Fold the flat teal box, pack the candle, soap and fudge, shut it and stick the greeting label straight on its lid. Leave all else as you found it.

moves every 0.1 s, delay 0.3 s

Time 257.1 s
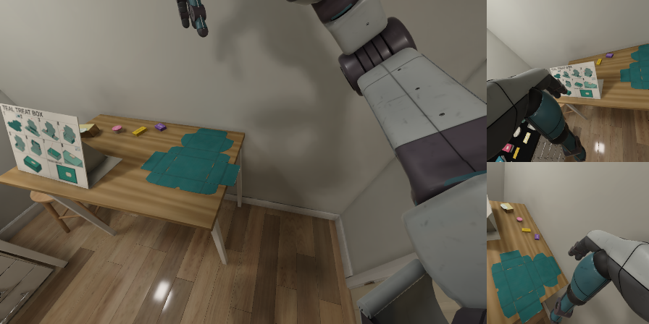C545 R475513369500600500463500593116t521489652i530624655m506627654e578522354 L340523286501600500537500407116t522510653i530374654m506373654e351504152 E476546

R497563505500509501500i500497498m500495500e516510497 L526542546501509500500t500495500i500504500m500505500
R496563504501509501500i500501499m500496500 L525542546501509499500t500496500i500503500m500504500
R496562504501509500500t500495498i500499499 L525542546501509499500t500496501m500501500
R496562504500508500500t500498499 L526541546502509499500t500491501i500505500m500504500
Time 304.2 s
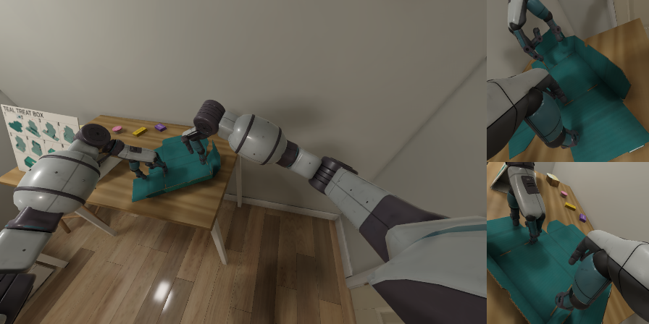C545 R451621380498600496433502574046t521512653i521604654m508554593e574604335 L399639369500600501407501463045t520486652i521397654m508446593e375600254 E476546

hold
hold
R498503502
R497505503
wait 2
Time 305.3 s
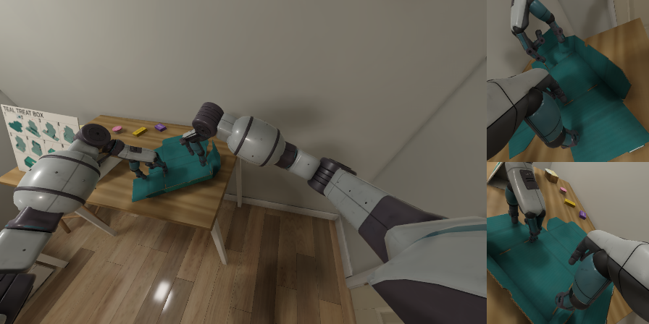C545 R451622380499600496433502575046t521512653i521604654m508554593e573604334 L399639369500600501407500463045t519486652i521396653m508446593e375600254 E476546

R502527500e506506493 L503476496502495498500t502491488i502509491
R502526500e506506494 L507481493503489497500t501495495i501504497
R501522500 L509484490503482495500t500496499i500503500
R500518499 L510482488504478493500t500499500i500503500
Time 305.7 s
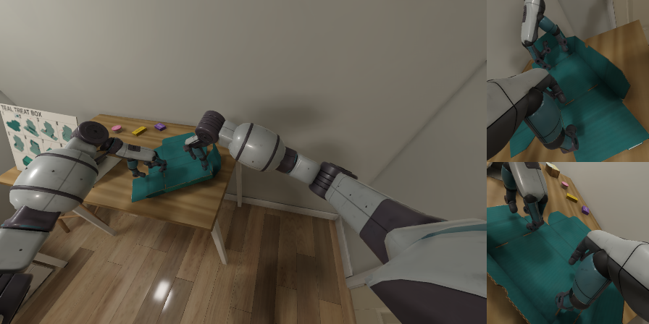C545 R452632380500600496433503574046t521512653i521604654m508554593e576607330 L399634368500600500407500463030t524477636i524408637m508446593e374598252 E476546

R500516499 L512481487505477493500
R501520499i500502501 L513484485505476494500t500498500
R501522500 L513487483504476494500t501497499i501504499
R501523500i501502501 L513491480504476495500t501491497i502509496m500500497
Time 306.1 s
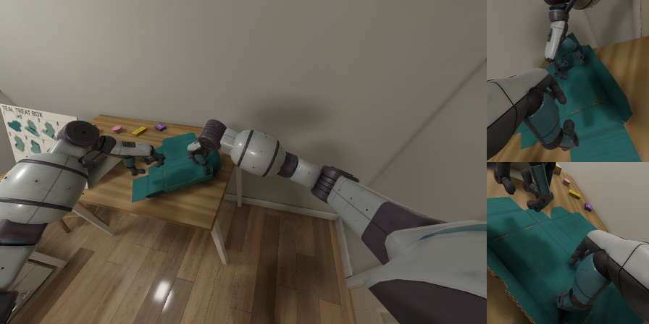C545 R452637382498600497433501574046t521512653i521602653m508554593e577609329 L403626365506600506420508441023t524473634i525413636m508446593e371604240 E476546

Ri501503501 L512497476503476496500t500499500i500499500m500500501
Ri501504501 L513501472502475497500i499496501m500500501
L513505469502475498500i499495502
Rt500501501i501505501 L513506468502476499500
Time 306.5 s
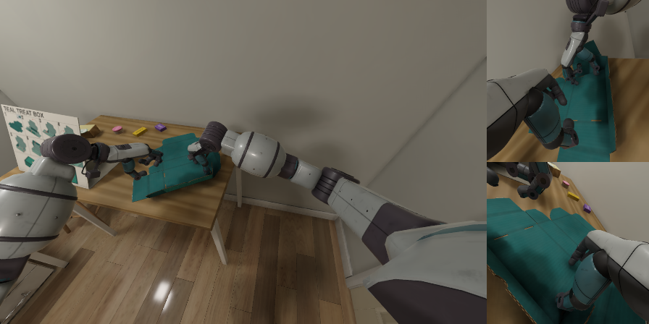C545 R451638382497600498433499574046t521512652i521602653m508554593e577609330 L408621358508599515445517418014t525467632i526419633m508446591e368610225 E476546

L511506472501479499500
Ri501505501 L508505479501483499500
R500524500i501505501 L504505490500490500500
hold
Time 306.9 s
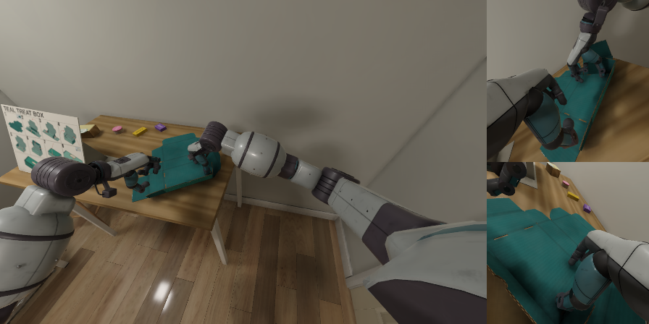C545 R451638382497600498433499574045t521512653i521602654m508554593e577609330 L414621344504598520476521405020t524470633i525414635m508446593e370617209 E476546

Ri501506501 L499503503499500500500
hold
Ri501507501
hold
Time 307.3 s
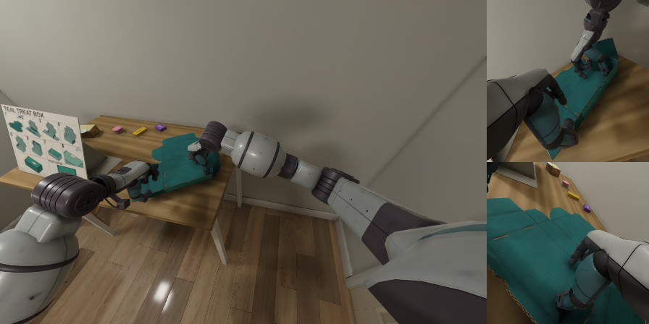C545 R451638382497600498433500574045t521512653i521602654m508554593e577609330 L415622340502598521488521403020t524470633i525414635m508446593e372619205 E476546

Ri501508501
L497504505
Rt500500499 L497505506
Rt500499499i501509500
Ri502509500
Ri502510500 L498503504
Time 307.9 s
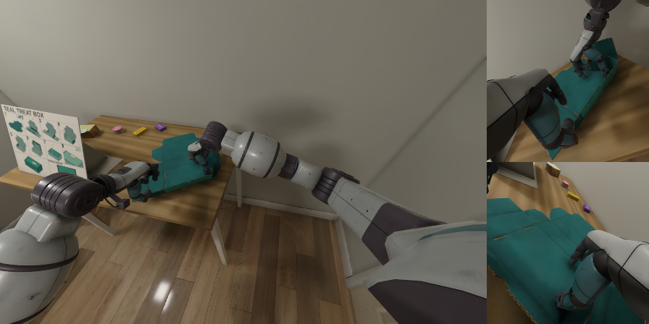C545 R451638382497600498433499574045t522513653i521602654m508554593e577610330 L415622340502598521487521403020t524470633i525414635m508446593e372619206 E476546

hold
hold
Ri501510500 L498511503
Ri501511500 L497520504
Rt499500501 L497529504
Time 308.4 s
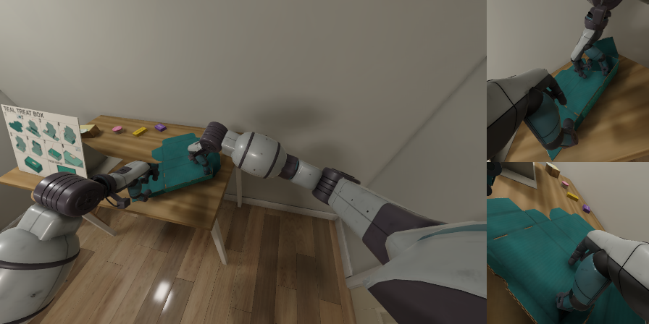C545 R451638382497600499433499574046t522512652i522602654m508554593e577610330 L415622340502598521487521403020t524470633i525414635m508446593e372619206 E476546

L496529505500501500500
Rt498499501 L494525511500507500500
Rt497499501 L490517518500513500500
Ri500511500 L489508524499518500500
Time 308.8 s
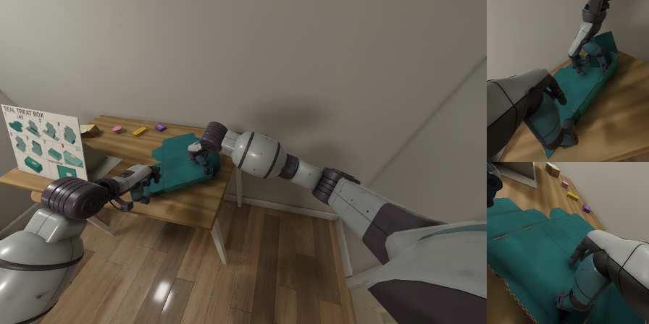C545 R451638382497600498433499574046t522512652i522603654m508554593e577610330 L414630341502598521487521403020t524470633i525414635m508446593e374621203 E476546

L491504524499521500500
Rt497499500 L494500523500524499500
Ri501512501 L498500521500525499500
L502500519500525499500
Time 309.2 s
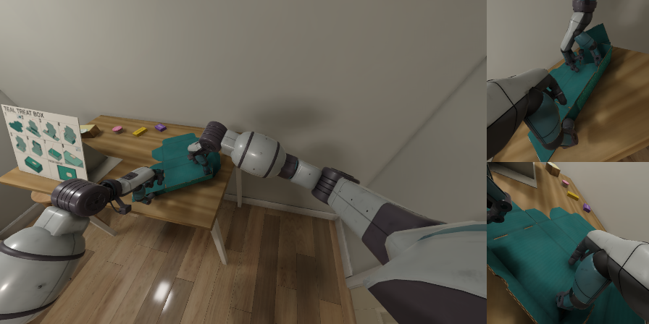C545 R451638382497600498433500575045t521513653i521603654m508554593e577609330 L412635346505598520469521407020t524470633i525414635m508446593e369616209 E476546

L505500517499524500500t500499500
L509500514499524500500
Rt497498500 L511499512499524500500
Ri501513499 L516498510499525499500
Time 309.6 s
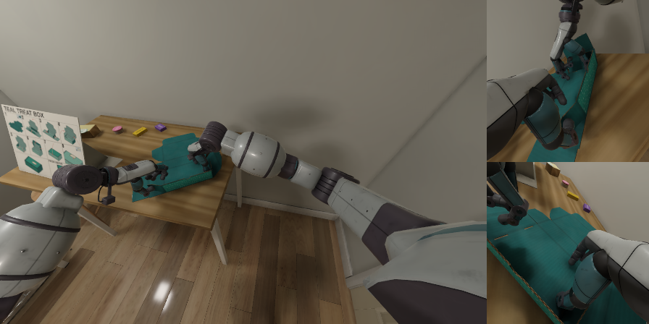C545 R451638382497600498433499575045t521513653i521603654m508554593e577610330 L413634353512598517440521423020t524470633i525414635m508446593e367610220 E476546

L518497510499524499500
L522498508499522500500
Ri501512500 L524500506499519500500t500499499
Rt497498499 L524503503499515500500
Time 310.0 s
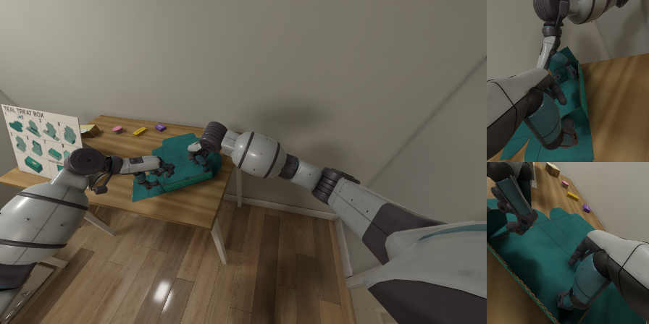C545 R451638382497600498433499575045t521513653i521603654m508554593e577610330 L419632356518598512418521447020t524470634i525414635m508446593e370608234 E476546

L523507500499512500500
Ri501510500 L519510498499508500500
L513508498499505500500
Rt497499500 L505498500499503500500
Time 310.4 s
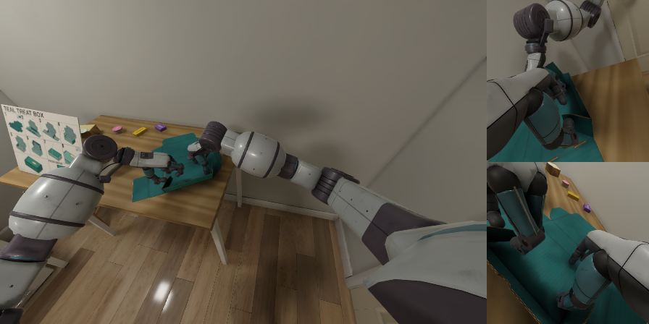C545 R451638382497600498433499574047t521513652i521605654m508554593e577610330 L428632357520598508407521469019t524469633i525414635m508446593e374608243 E476546

L498486503
L492474506t500500501
Rt498500501i502509500 L485471509499499500500
L470479518499497501500
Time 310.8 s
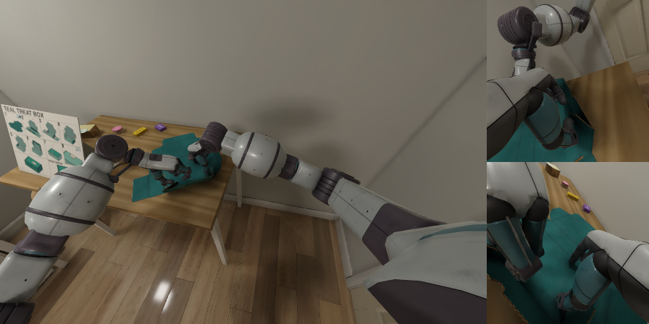C545 R451638382497600498433499574047t520512652i521605654m508554593e577610330 L433631355520598506405521476019t524469633i525414635m508446593e375607245 E476546

L455491528499495502500
Ri501508500 L446503533499495502500
Ri501507500 L443508535499495502500e496480518
L442510535499494503500
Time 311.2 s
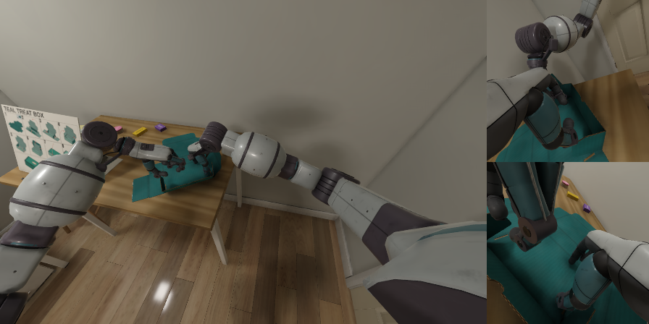C545 R451638382497600498433500575046t521513653i522605654m508554593e577610330 L423621361518598506406519473019t524469634i525414635m508446593e373601249 E476546

L444512534499494503500
L453520528499495503500
Ri500507501 L464530521499496503500
L479538513
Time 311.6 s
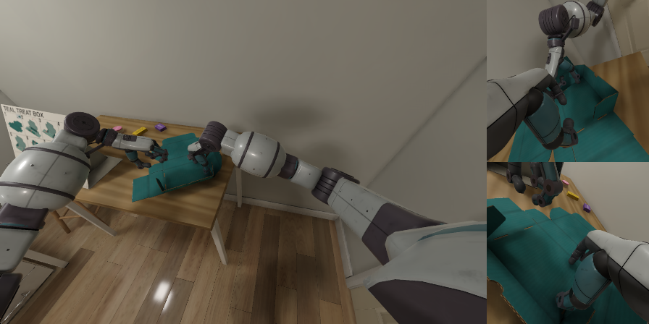C545 R451637382497600498433500575047t521513653i522605654m508554593e577609330 L403622371516599506407517466019t524469634i525414635m508446593e372593257 E476546

Ri500506501 L489540507
L495536504
Rt498501500 L497530503
Ri501506500 L499523503
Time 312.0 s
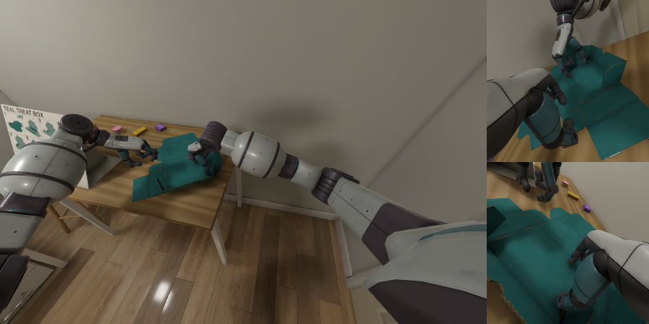C545 R451637382497600498433499574046t521512653i521604654m508554593e577610330 L391633377514599505409515462019t524469634i525414635m508446593e375593261 E476546

L500519503
L501512504
L503507505
L505506506t500501500
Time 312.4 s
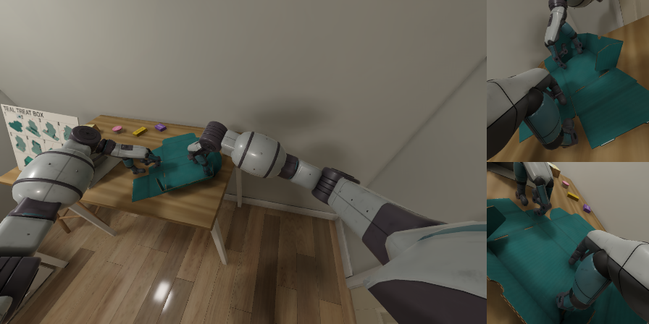C545 R451637382497600498433499574046t521513653i521605654m508554593e577609330 L391644377513599506408514462019t524469634i525414635m508446593e377596261 E476546

L506506506
Ri501505500 L506506506
L506506505
hold
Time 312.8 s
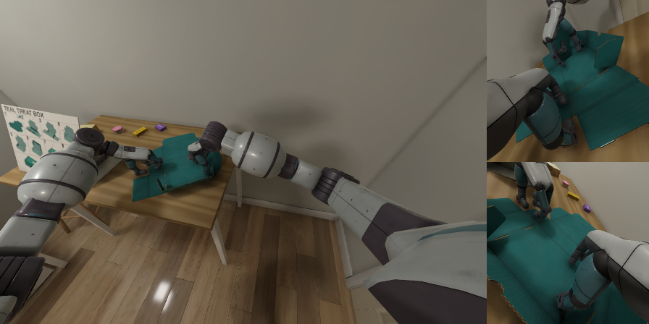C545 R451637382497600498433499574046t521513653i521605654m508554593e577610330 L392644378512599506408514462019t524470633i525414635m508446593e378596262 E476546

Ri502504501 L503506504500500499500
Lt500499500
Rt498502500 Lt500498500
Ri502504501
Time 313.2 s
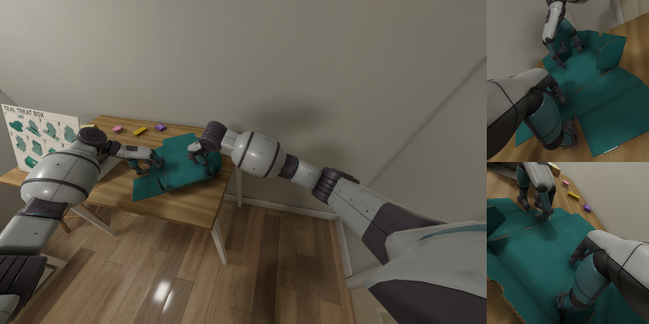C545 R451637382497600498433499575047t521512653i521605654m508554593e577609330 L394644379512599506408514462021t524472634i525414635m508446593e378596262 E476546

L502505504
L502502504t500497499e498498499
Ri502503501 L503500504500499499500t500496499e497497499
Ri501503501 L503498504e498498499
L503495504t500495498
Rt498503500 L504492504
L507489506t500494498
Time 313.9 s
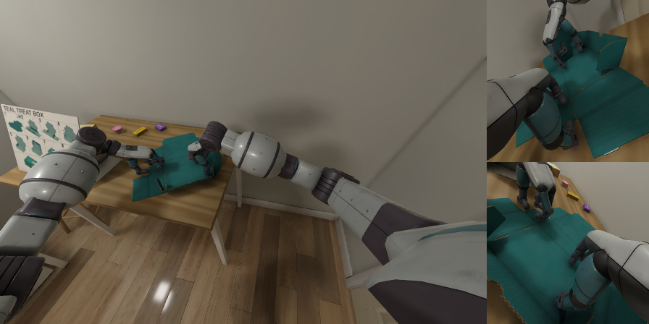C545 R451638382497600498433499575047t521512653i521604654m508554593e577609330 L394643379512599506409514461022t524472634i525414635m508446593e378596261 E476546

L510487507
Rt498504500 L513488508t500493498
L516489509
L518492510t501493498
